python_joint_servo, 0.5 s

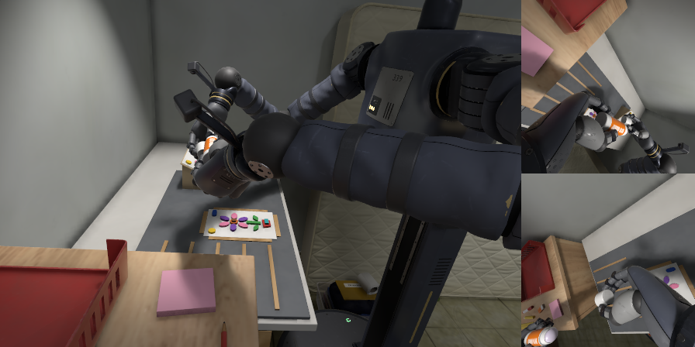R joints 35 32 -28 111 66 -82 109, 519 -59 287, -7 94 -32, 58 -22 -78, 23, tips 15 29 124, 24 67 125, 6 67 125, -10 42 56, -22 42 51. L joints 74 69 -83 114 120 -35 98, 501 128 343, 0 -100 1, -50 0 87, 21, tips 16 -31 124, 23 -68 126, 6 -67 125, -10 -43 56, -22 -42 51. Torso joints 751. Base. Camera 509 637 531, -17 -90 -40, -98 15 9
right.servo_j([0.616, 0.553, -0.490, 1.937, 1.152, -1.426, 1.909])
right.gripper.move(0.023)
right.move_thumb(0.015, 0.029, 0.124)
right.move_index(0.024, 0.067, 0.125)
right.move_middle(0.006, 0.067, 0.125)
right.move_ring(-0.010, 0.042, 0.056)
right.move_little(-0.022, 0.042, 0.051)
left.servo_j([1.294, 1.202, -1.452, 1.983, 2.097, -0.610, 1.711])
left.gripper.move(0.021)
left.move_thumb(0.016, -0.031, 0.124)
left.move_index(0.023, -0.068, 0.126)
left.move_middle(0.006, -0.067, 0.125)
left.move_ring(-0.010, -0.043, 0.056)
left.move_little(-0.022, -0.042, 0.051)
torso.move(0.751)
base.move(0.000, 0.000, 0.000)

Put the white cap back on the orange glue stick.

right.servo_j([0.539, 0.453, -0.404, 2.025, 1.205, -1.328, 2.117])
right.gripper.move(0.008)
right.move_thumb(0.018, 0.052, 0.117)
right.move_index(0.022, 0.055, 0.122)
right.move_middle(0.006, 0.057, 0.122)
right.move_little(-0.021, 0.042, 0.051)
left.servo_j([1.294, 1.202, -1.452, 1.982, 2.099, -0.611, 1.709])
left.gripper.move(0.007)
left.move_thumb(0.018, -0.064, 0.109)
left.move_index(0.021, -0.049, 0.119)
left.move_middle(0.006, -0.050, 0.118)
left.move_ring(-0.010, -0.043, 0.055)
left.move_little(-0.021, -0.042, 0.051)
